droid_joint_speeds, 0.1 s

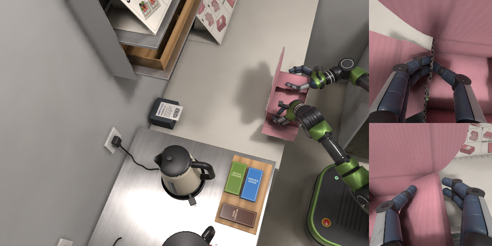R joints 35 -12 96 82 -78 2, 536 -308 71, 98 5 -20, 5 -100 0, 51, tips 0 -37 147, 12 30 147, -12 32 147. L joints -38 6 96 15 -53 114, 543 -101 48, 57 3 -82, 5 -100 0, 0, tips 0 8 143, 12 -6 146, -12 -6 145. Torso joints 624. Base. Camera 471 605 1386, 30 -36 -88, -91 -38 -16

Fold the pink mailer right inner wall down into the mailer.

[-0.04, 0.01, 0.12, -0.29, 0.03, 0.49, 0.58, 0.000, 0.007, -0.015, 0.000, 0.000, 0.000, 0.000, 0.000, 0.000, 0.00, 0.00, 0.00, 0.00, 0.00, 0.00, 1.00, 0.000, 0.001, 0.010, 0.000, 0.000, 0.000, 0.000, 0.000, 0.000, 0.000, 0.000, 0.000, 0.00]
